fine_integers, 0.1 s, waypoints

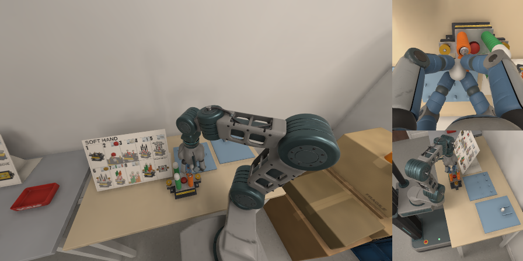R 352 111 233, 1 0 -100, 69 72 1, 18, tips 0 -19 156, 19 0 158, 0 18 157, -18 0 158. Base. Camera 22 149 748, 74 -13 -67, -17 -99 0
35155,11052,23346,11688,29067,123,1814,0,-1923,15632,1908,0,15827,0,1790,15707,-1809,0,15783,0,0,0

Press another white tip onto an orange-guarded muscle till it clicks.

34062,12365,22465,11622,29201,106,350,0,-708,14992,-664,0,14376,0,-447,14460,662,0,14442,-5,5,0
